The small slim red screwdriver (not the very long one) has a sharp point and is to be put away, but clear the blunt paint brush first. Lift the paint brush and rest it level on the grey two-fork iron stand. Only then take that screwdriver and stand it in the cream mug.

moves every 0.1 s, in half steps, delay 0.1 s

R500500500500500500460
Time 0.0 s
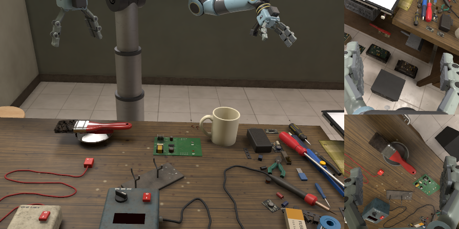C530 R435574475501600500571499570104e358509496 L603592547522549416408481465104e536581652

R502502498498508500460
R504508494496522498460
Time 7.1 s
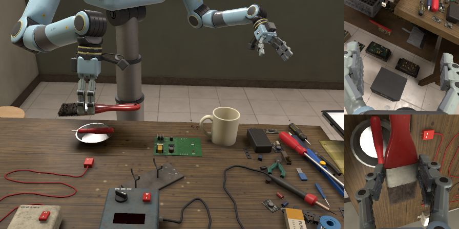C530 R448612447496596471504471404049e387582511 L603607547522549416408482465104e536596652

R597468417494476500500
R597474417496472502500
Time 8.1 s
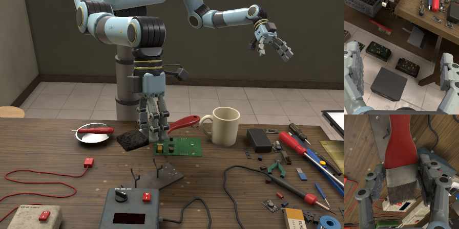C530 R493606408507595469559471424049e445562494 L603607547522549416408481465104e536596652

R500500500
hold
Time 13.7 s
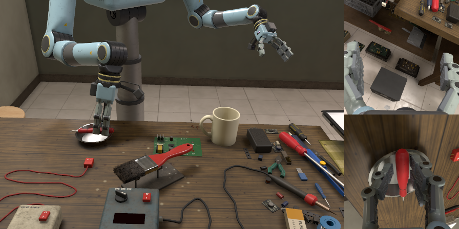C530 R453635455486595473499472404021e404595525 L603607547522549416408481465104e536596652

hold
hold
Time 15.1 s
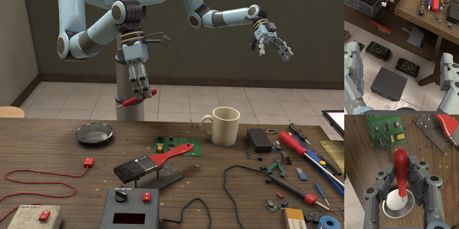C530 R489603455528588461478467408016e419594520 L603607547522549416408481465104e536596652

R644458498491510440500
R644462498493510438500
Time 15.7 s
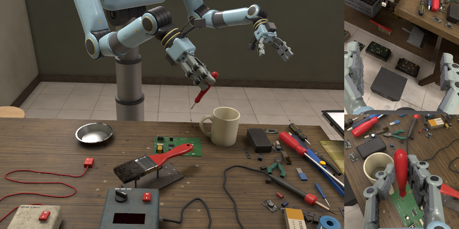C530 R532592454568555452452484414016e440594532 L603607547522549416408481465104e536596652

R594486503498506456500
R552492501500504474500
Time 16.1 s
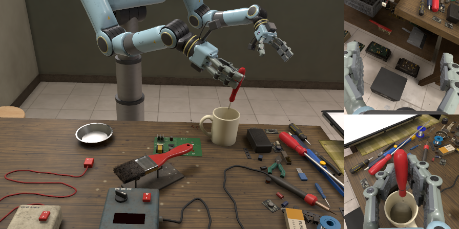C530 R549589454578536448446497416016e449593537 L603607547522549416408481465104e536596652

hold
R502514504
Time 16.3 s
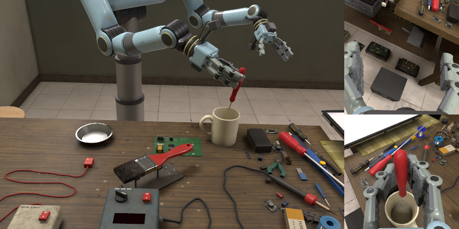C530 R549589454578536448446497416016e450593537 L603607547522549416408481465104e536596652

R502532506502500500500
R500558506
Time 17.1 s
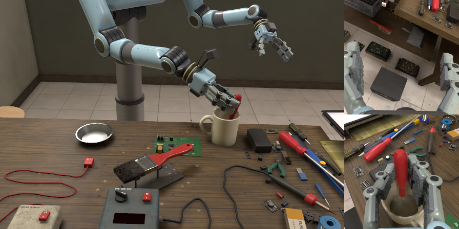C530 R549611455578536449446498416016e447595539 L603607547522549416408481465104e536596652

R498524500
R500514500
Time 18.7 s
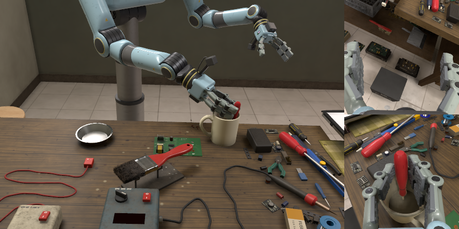C530 R549615455578536449446498416027e446595539 L603607547522549416408481465104e536596652

R498498502
R488488508
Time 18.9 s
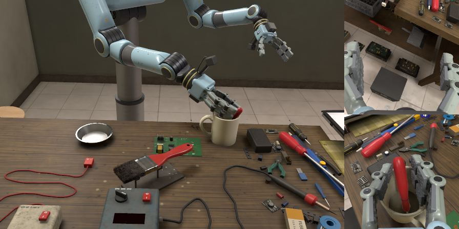C530 R549615455578536449446497416029e446595539 L603607547522549416408481465104e536596652

R478478514
R470472518
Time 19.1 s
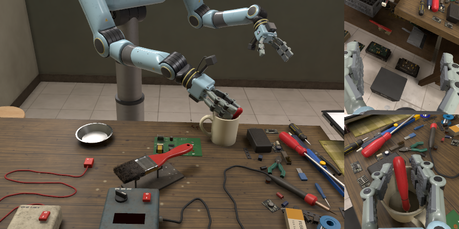C530 R548614456578536449446497416029e446595540 L603607547522549416408481465104e536596652

R466470522
R458462526
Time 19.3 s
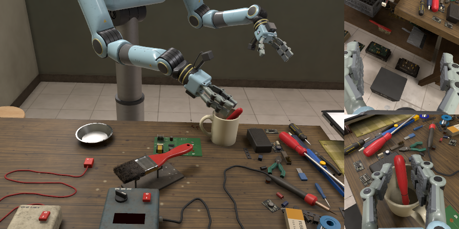C530 R545611457578536449446497416029e443597542 L603607547522549416408481465104e536596652

R452456533
R446450535
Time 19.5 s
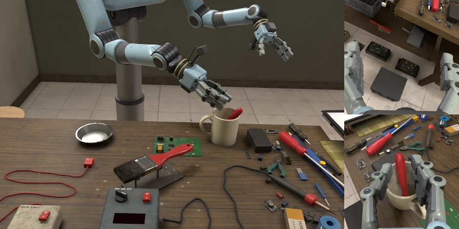C530 R541608460578537449446497416029e440598545 L603607547522549416408481465104e536596652

R446450535
R452456531
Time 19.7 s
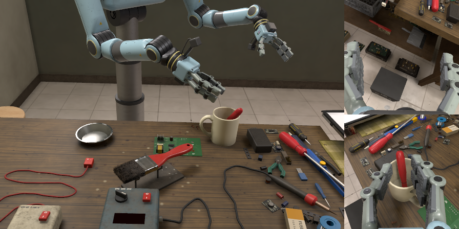C530 R536603464578537448446498416029e436600548 L603607547522549416408481465104e536596652

R464468524
R480482514
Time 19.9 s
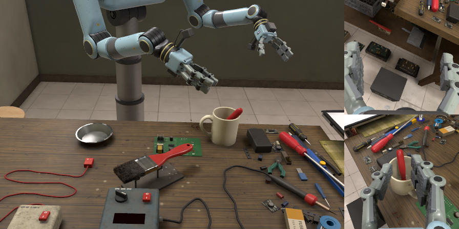C530 R530597468578536448446497416029e432601552 L603607547522549416408481465104e536596652

hold
hold
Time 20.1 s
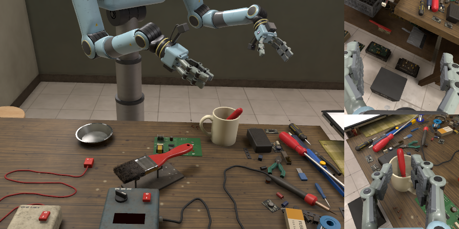C530 R528596469578536448446497416029e431602552 L603607547522549416408481465104e536596652

hold
hold
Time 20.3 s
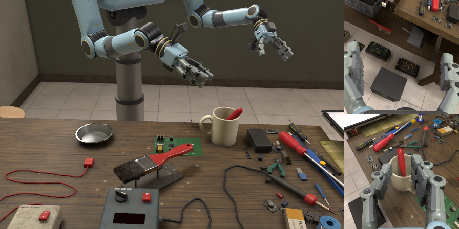C530 R528596469578536449446497416029e431602552 L603607547522549416408481465104e536596652

hold
hold
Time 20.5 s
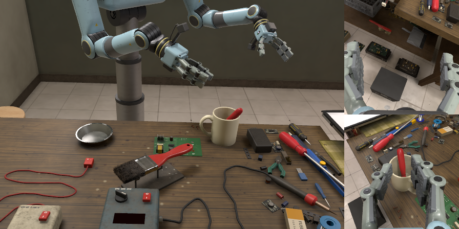C530 R528596469578536449446497416029e431602552 L603607547522549416408481465104e536596652

hold
hold
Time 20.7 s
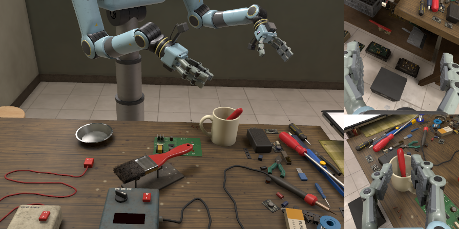C530 R528596469578536449446497416029e431602552 L603607547522549416408481465104e536596652

hold
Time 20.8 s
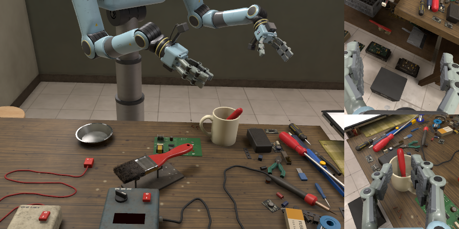C530 R528596469578536449446497416029e431602552 L603607547522549416408481465104e536596652

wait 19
R498498500
done
